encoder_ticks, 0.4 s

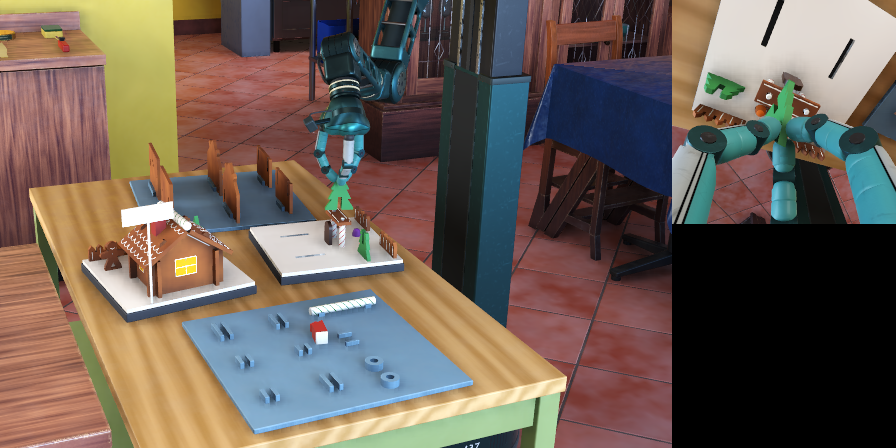R joints -44 30 92 20 -89 147, 419 366 168, 4 -4 -100, -15 -99 3, 6, tips 0 -12 152, 10 6 151, -10 6 151. Torso joints 716. Base. Camera 1156 2061 783, -37 -86 -36, -92 39 2
1551,2389,3094,2279,1036,3722,6,0,-12,152,10,6,151,-10,6,151,716,0,0,2048

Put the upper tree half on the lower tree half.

1475,2455,2951,2279,1106,3707,0,0,-1,146,3,-4,146,-6,-2,147,716,0,0,2048
